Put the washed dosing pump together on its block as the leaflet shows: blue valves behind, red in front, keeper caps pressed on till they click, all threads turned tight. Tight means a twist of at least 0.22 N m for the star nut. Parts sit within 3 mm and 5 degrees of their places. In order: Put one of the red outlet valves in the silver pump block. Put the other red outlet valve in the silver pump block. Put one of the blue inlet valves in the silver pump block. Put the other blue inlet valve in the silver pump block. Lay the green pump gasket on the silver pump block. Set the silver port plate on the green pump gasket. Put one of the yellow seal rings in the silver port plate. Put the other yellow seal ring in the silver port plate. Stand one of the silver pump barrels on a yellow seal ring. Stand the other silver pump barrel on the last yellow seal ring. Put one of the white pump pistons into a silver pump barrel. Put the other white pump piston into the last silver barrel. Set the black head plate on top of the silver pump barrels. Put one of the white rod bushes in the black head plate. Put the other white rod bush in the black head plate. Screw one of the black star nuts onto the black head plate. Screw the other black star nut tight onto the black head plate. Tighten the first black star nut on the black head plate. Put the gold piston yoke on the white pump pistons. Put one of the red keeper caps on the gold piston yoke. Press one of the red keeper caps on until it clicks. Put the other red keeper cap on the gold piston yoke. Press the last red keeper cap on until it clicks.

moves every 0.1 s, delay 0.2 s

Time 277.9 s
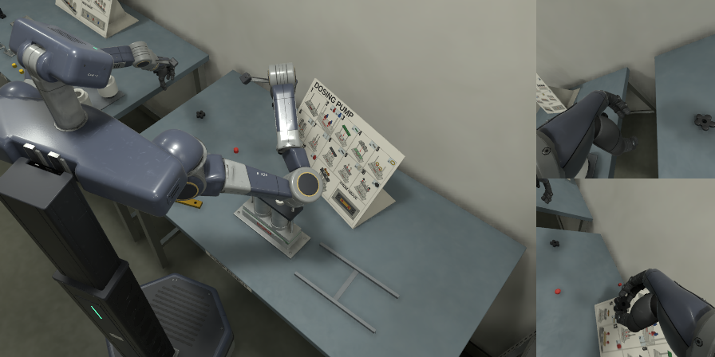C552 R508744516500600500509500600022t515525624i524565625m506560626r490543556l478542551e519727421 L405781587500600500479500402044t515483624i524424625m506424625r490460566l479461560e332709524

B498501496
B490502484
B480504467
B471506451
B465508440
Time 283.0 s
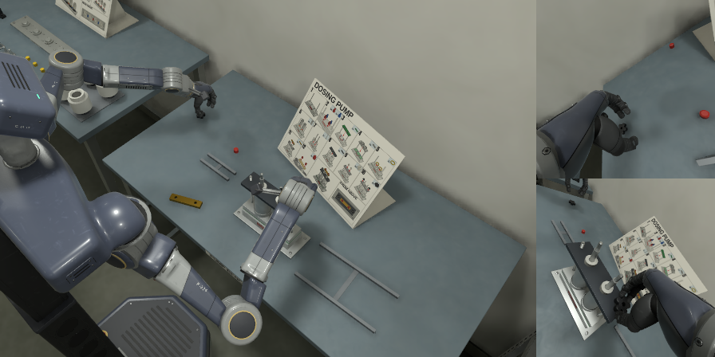C552 R517761432499600502522498597022t515525624i524565625m506560626r490543556l478542551e481742342 L444781550500600500446500416044t515483624i524424625m506424625r490460566l479461560e353709516

R499500500500547501500t501515497i498493498m500492496
R498500500500547501500t502517496i498492497
R498500500500544501500i499493498e510500529
R498500501500528500500
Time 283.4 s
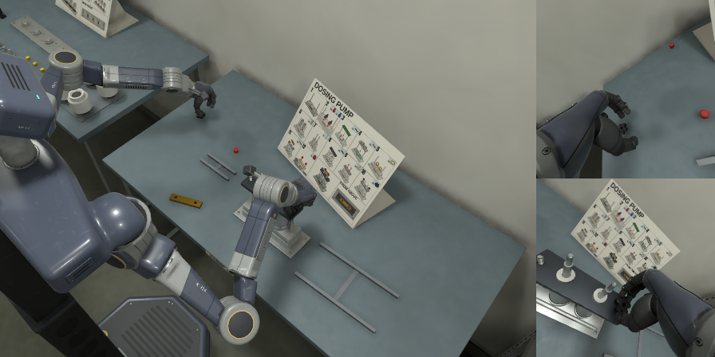C552 R518761432499600503569498573022t513525624i524564625m506559625r490543556l478542551e479745344 L444781550500600500446500416044t515483624i524424625m506424625r490460566l479461560e353709516

hold
hold
hold
R500501502497500504500t503512497i499495498m500493497
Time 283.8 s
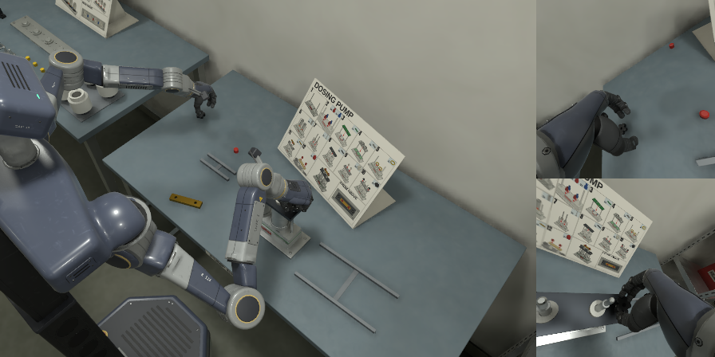C552 R518762431500600503595499530022t512525624i524564625m506560625r490543556l478542551e482745352 L444781550500600500446500416044t515483624i524424625m506424625r490460566l479461560e353709516

R502501502495500507500t501504499i500498499m500498499
R503502503495500507500t500499500i500501500m500501500
R503503503497499507500t500499500i500503501m500503501
R503502502498499506500t500499500i500505501m500505501
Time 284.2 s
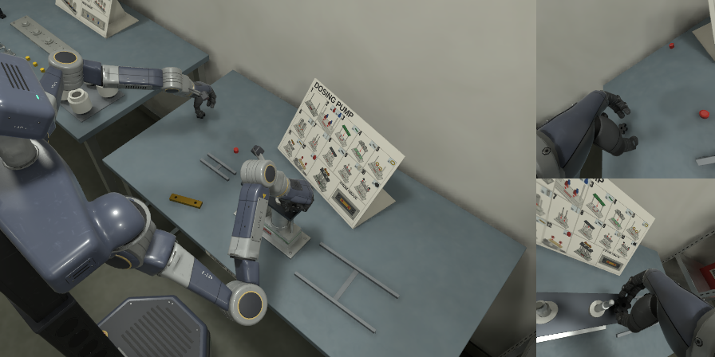C552 R518762432495600499595505530023t513523624i524563624m506559625r490543556l478542551e484743354 L444781550500600500446500416044t515483624i524424625m506424625r490460566l479461560e353709516

R503502501499500505500t501499499i500505500m500506500
R503501501t503492500i500512500m500517500r500499502l500498504
R503501502t504488500i500514500m500519500r500498506l500499503
R503500508t505489500i500511500r500499504l501498506
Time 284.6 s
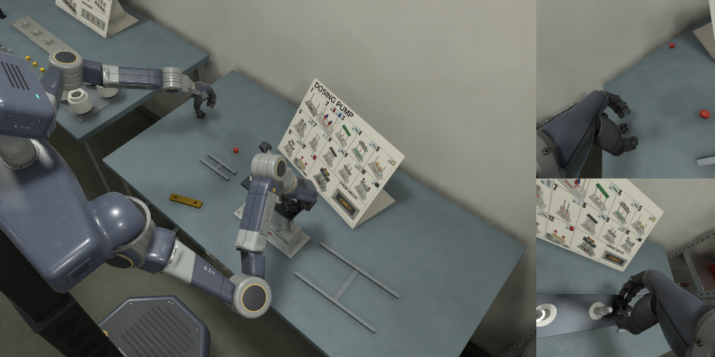C552 R519762432487599496594513530032t511518624i524567625m506562625r490543556l478542551e486741356 L444781550500600500446500416044t515483624i524424625m506424625r490460566l479461560e353709516

R504500513t504493500i500506500l501499504
R509499513t503497500m501502500r500500502l500500503
R514500510t502501500l500500502
R515500504t500503500r500500502
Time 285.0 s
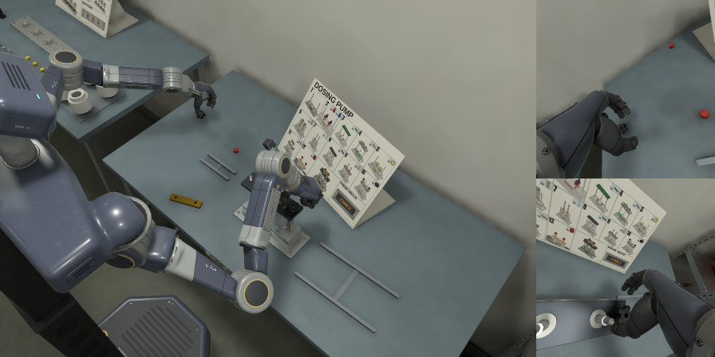C552 R521763436486599496594515530063t516504624i524581625m506582625r490541561l479539557e487740359 L444781550500600500446500416044t515483624i524424625m506424625r490460566l479461560e353709516

R515500497t499505500r500500502
R513499490t497508500r500500502l501500501e503494495
R509499484t494509500r500500502e501497490
R503500481t491507500
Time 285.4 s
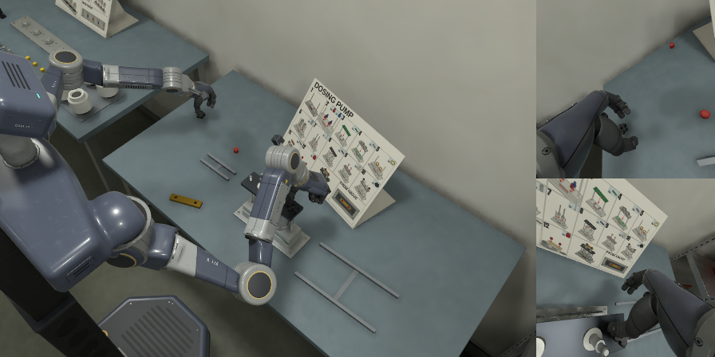C552 R527763439486599496594515530065t520503624i524582625m507583625r490541563l478539559e489738362 L444781550500600500446500416044t515483624i524424625m506424625r490460566l479461560e353709516

R495501481499499500500t489502500r500499501
R488501484t488497500r500499501
R482501489t491491500
R480500498t496488500
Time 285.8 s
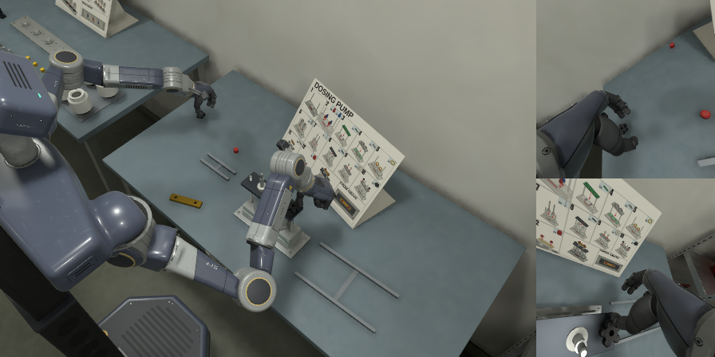C552 R530763433486599496595515529048t518520624i524582625m507583625r490541565l479539559e488738357 L444781551500600500446500416044t515483624i524424625m506424625r490460566l479461560e353709516

R481500506t500488500
R487500513500500500500t504490500
R493500516t506493501
R500500516t508497501
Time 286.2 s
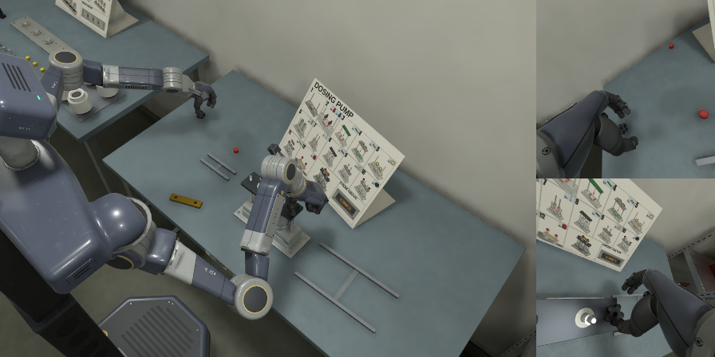C552 R523763431486599495594515530056t507512623i524582625m507583625r490540566l479539559e487741356 L444781550500600500446500416044t515483624i524424625m506424625r490460566l479461560e353709516

R506500514t509501501
R512500508t508505501
R515500502t506508501
R514499495t503510501e503494498
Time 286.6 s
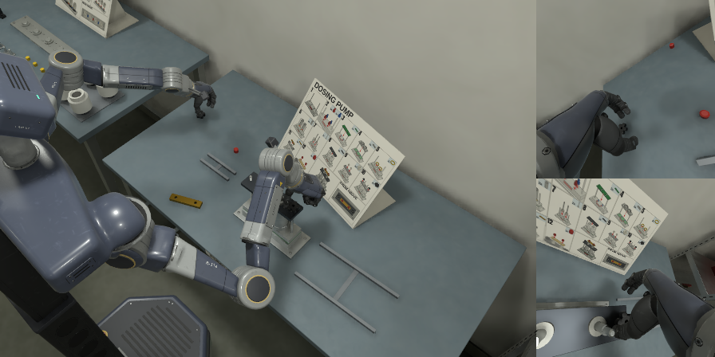C552 R523764438486599495594515530067t512501624i524582625m507583625r490540566l479539559e488740361 L444781550500600500446500416044t515483624i524424625m506424625r490460566l479461560e353709516

R512499488t500511500e501496492
R507500483t496509500
R500500481t493506500
R492500482t491501500
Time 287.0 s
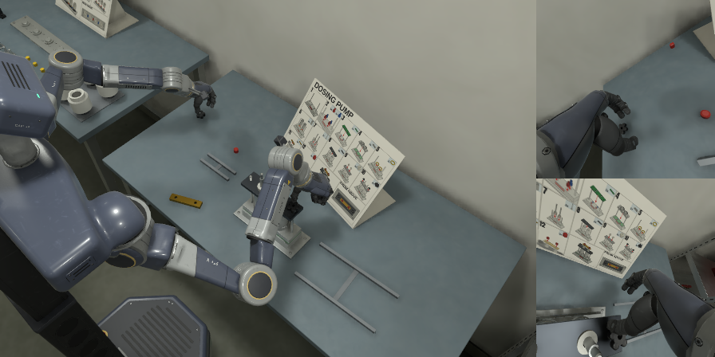C552 R529763437486599495594515530060t523508625i524582625m507583625r490540566l479539559e489738361 L444781551500600500446500416044t515483624i524424625m506424625r490460566l479461560e353709516

R486501485t489495500
R481502493t491489500
R479501500t495485500
R481501508t500484500
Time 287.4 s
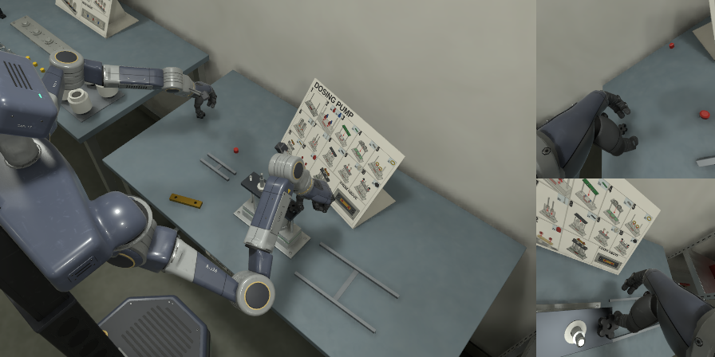C552 R528763431486599496595515529045t516523624i524582625m507583625r490540566l479539559e487740356 L444781550500600500446500416044t515483624i524424625m506424625r490460566l479461560e353709516

R487500515t505487500
R495500518t507491501
R502500516t509497501
R508500511t509501501e507491510
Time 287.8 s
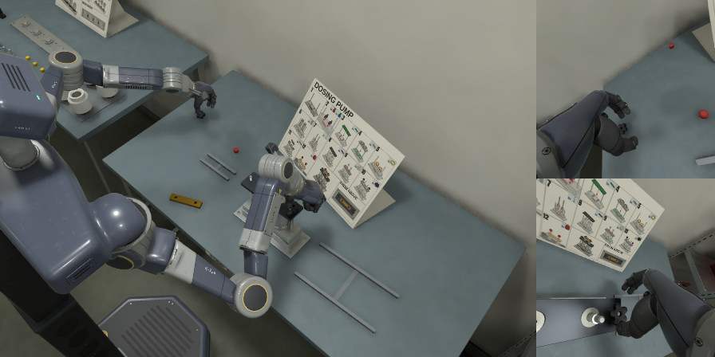C552 R522764433486599495594515530061t507507623i524582625m507583625r490540566l479539559e487741358 L444781550500600500446500416044t515483624i524424625m506424625r490460566l479461560e353709516

R513499506t507505501
R515499499t504508501
R514500493t501510500
R510500487t498511500
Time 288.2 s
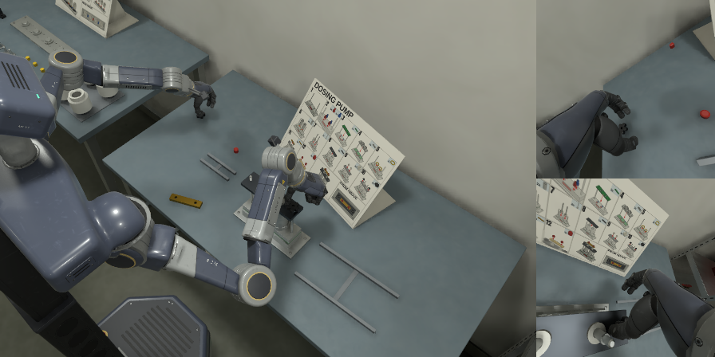C552 R525764439486599495594515530068t517500624i524582625m507583625r490540566l479539559e489738362 L444781550500600500446500416044t515483624i524424625m506424625r490460566l479461560e353709516

R505500482t494510500
R498500481t492506500
R491501482t490501500
R484501487t488494500
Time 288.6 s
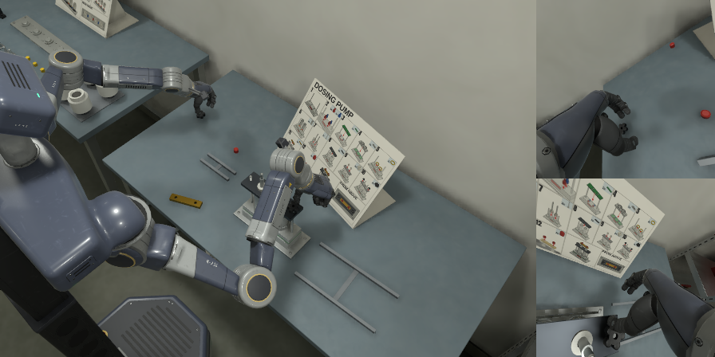C552 R530764435486599496594515530054t524513624i524582625m507583625r490540566l479539559e489738359 L444782551500600500446500416044t515483624i524424625m506424625r490460566l479461560e353709516

R479502494t491488500
R480501503t495485501
R482501511t501484501
R489500516t505488501
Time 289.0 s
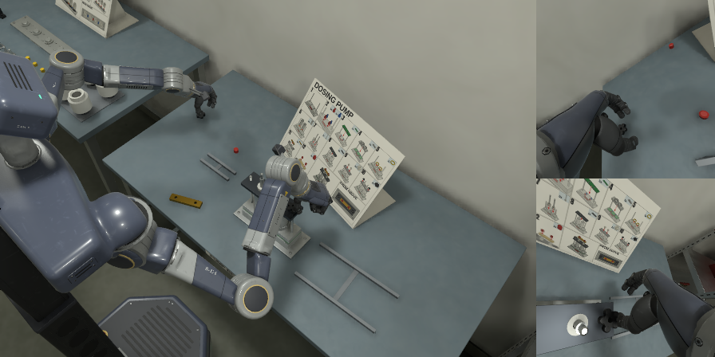C552 R526764430486599496595515529047t510521623i524582625m507583625r490540566l479539559e486741356 L444781550500600500446500416044t515483624i524424625m506424625r490460566l479461560e353709516

R496500518t508493500e506494513
R504500515t509498500e507492512
R510500510t508503500e506493510
R514500504t506506501
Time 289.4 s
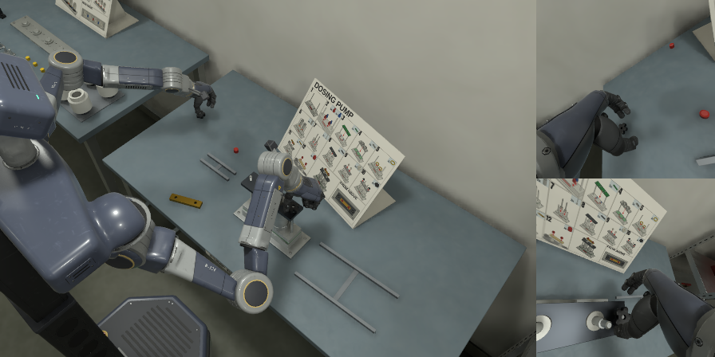C552 R522764436486599495594515530066t509502624i524582625m507583625r490540566l479539559e487740359 L444781550500600500446500416044t515483624i524424625m506424625r490460566l479461560e353709516

R515499497t504507501
R513499490t500508500
R509500486t497509500
R505500488t493508500
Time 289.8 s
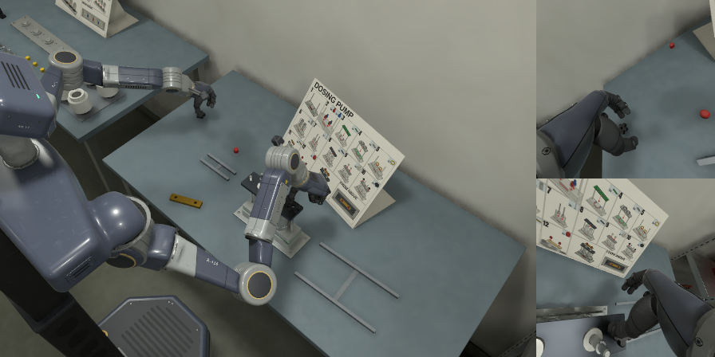C552 R527764439486599495594515530065t520502624i524582625m507583625r490540566l479539559e489738362 L444781550500600500446500416044t515483624i524424625m506424625r490460566l479461560e353709516

Rt492504500
Rt491501500
Rt491499500
Rt492497500
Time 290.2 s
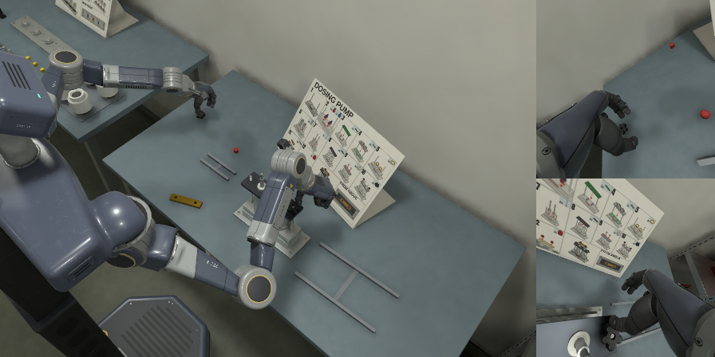C552 R530764435486599495594515529054t521514624i524582625m507583625r490540566l479539559e489738360 L444781550500600500446500416044t515483624i524424625m506424625r490460566l479461560e353709516

Rt494495500
Rt495494500
Rt497494500
Rt498493500
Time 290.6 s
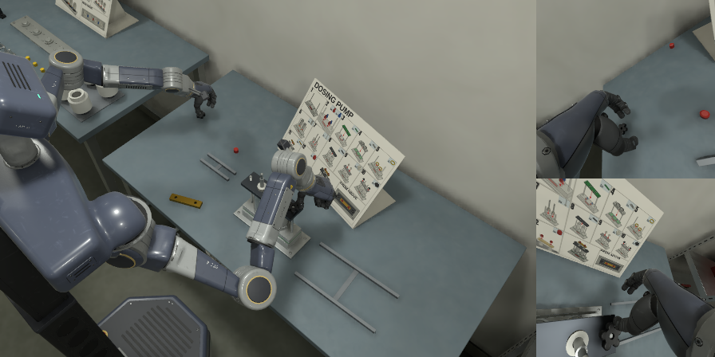C552 R530764435486599495594515529053t513515624i524582625m507583625r490540566l479539559e489738360 L444781550500600500446500416044t515483624i524424625m506424625r490460566l479461560e353709516

hold
R497500498t500492499
hold
Rt501492499
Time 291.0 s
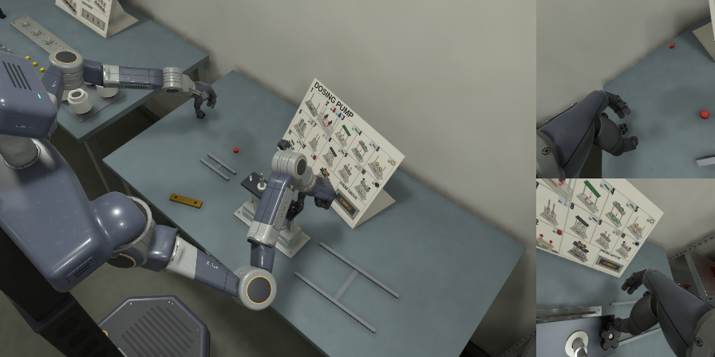C552 R531764435486599495594515530055t512513625i524582625m507583625r490540566l479539559e489738359 L444781550500600500446500416044t515483624i524424625m506424625r490460566l479461560e353709516

R496500496t501491500
R494499490t501491500
R491500487t501490500
R488500487
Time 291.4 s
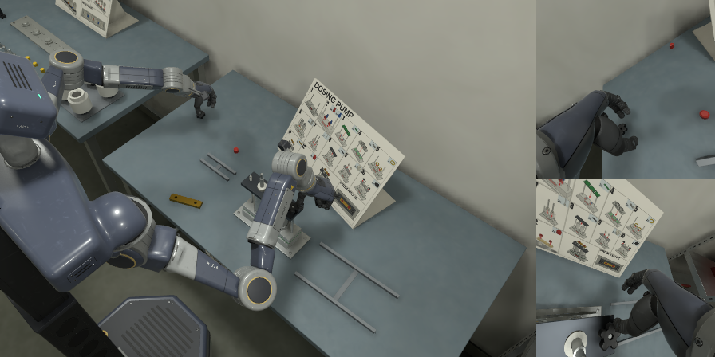C552 R531764434486599496594515530055t514512624i524582625m507583625r490540566l479539559e488739359 L444781550500600500446500416044t515483624i524424625m506424625r490460566l479461560e353709516

R486500491t501489500
R485500495t502489500
R487500498
R492500500500500499500t503496500
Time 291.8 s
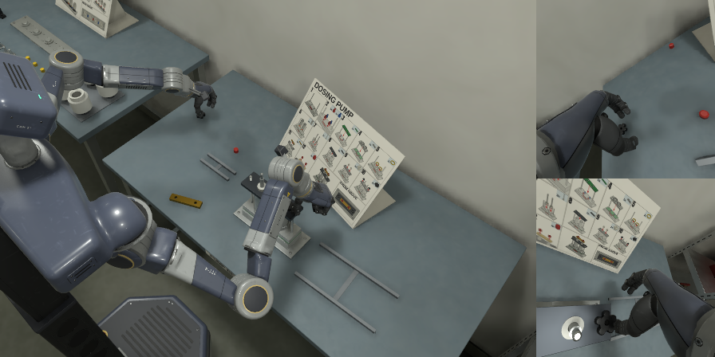C552 R528764430486599496594515530060t513508624i524582625m507583625r490540566l479539559e486741355 L444781550500600500446500416044t515483624i524424625m506424625r490460566l479461560e353709516

Rt504500500
Rt503503500
Rt503505500
Rt503506500
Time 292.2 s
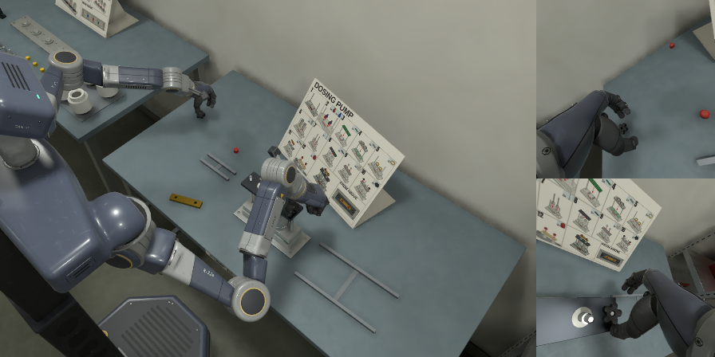C552 R525764430487599496594514530067t514501624i524582625m507583625r490540566l479539559e485742355 L444781550500600500446500416044t515483624i524424625m506424625r490460566l479461560e353709516

Rt503507500
Rt502508500
Rt502509501
Rt502510501
Rt502511501
R501496500t503511500e504494500 L498502502500499500500
R501489500t503512500 L496506508500496500500
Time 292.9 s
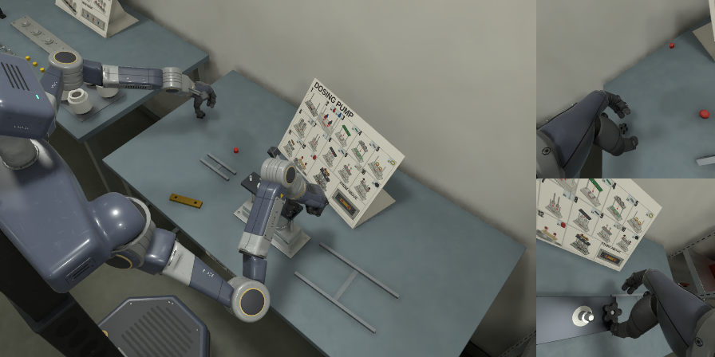C552 R524764429487599495594514530063t515504624i524582625m507583625r490540566l479539559e485742355 L444781550500600500446500416044t515483624i524424625m506424625r490460566l479461560e353709516

R501485501500500500500 L492513517500492500500
R500484502501499500500t504511500 L487520526500487500500
R499489501501497500500 L484525532500485500500
R498493499500493499500t499498500 L483526533500484500500e516514496
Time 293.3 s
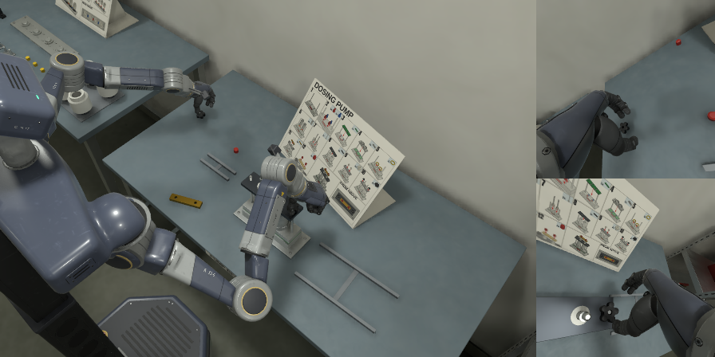C552 R525761429487599495594514530056t514512624i524582625m507583625r490540566l479539559e487740355 L442784554500600500452500412044t515483624i524424625m506424625r490460566l479461560e354711516

R498495498501489499500t498495500 L485522528501486500500
R498495499502485499500t498494500 L489515520501490500500
R497495500502483498500 L494508511501494500500
R496494501502483498500 L497503504
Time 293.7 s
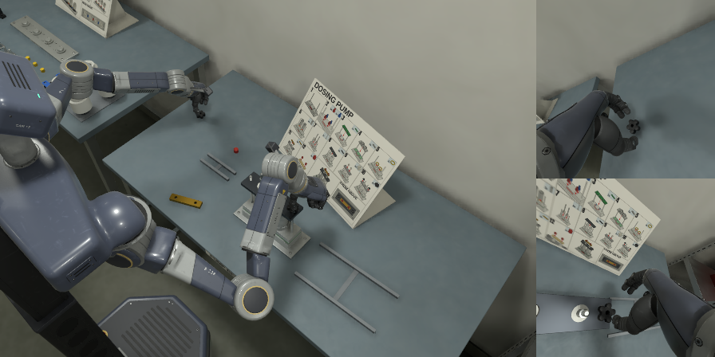C552 R525758430488599495591513540053t516515624i524582625m507583625r490540566l479539559e487738353 L436795568500600499472499404044t515483624i524424625m506424625r490460566l479461560e359717514

R495494501502483499500
R495494501502483499500e499498493
R494494502502482498500e500497494
R493494502502482498500e500498496
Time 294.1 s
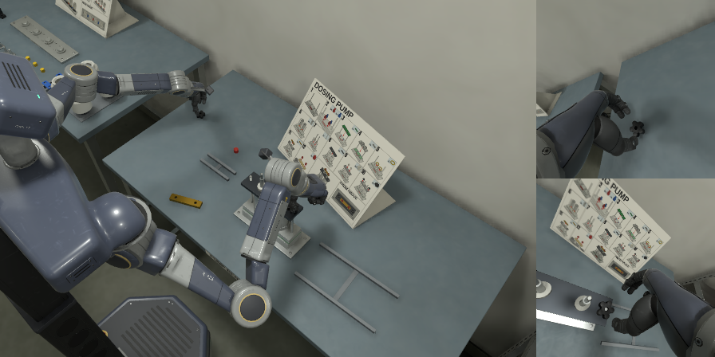C552 R524755430491600495578510562056t515511624i524582625m507583625r490540566l479539559e486739350 L435798571500600500478500403044t515483624i524424625m506424625r490460566l479461560e361719513

R492494503502483499500
R492494504502483499500
R491494503502483498500
R490493503502483498500
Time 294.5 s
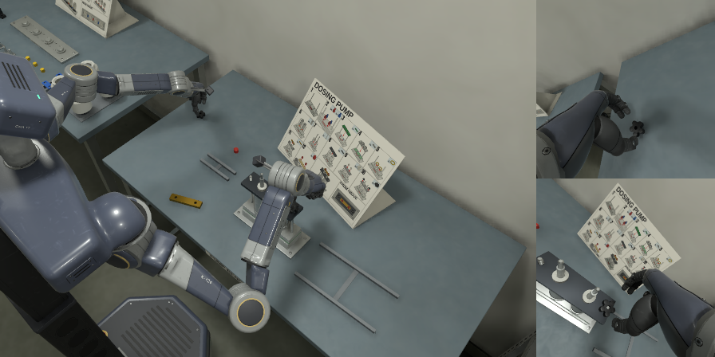C552 R521753432495600496559506581056t515511624i524582625m507583625r490540566l479539559e486738348 L435798571500600500477500403044t515483624i524424625m506424625r490460566l479461560e361719513

R490493504502483499500
R491494504502485499500
R492495504502488499500
R493496503501491499500
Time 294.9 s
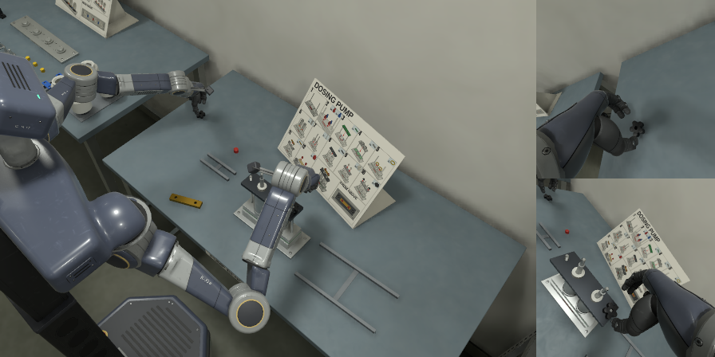C552 R518750433498600498536502593056t515511624i524582625m507583625r490540566l479539559e486738348 L435798571500600500477500403044t515483624i524424625m506424625r490460566l479461560e361718513

R495498501501495500500
R498499500500498500500
R499499499
hold
